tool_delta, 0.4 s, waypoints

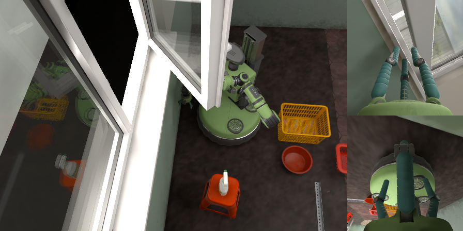R -74 2098 1151, 0 100 0, -61 0 79, 102. L 69 1336 834, -89 -29 -36, 30 -95 3, 31. Camera 2463, -8 89 44, 100 9 0

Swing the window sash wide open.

R500500500500500500501 L471456594461486489469
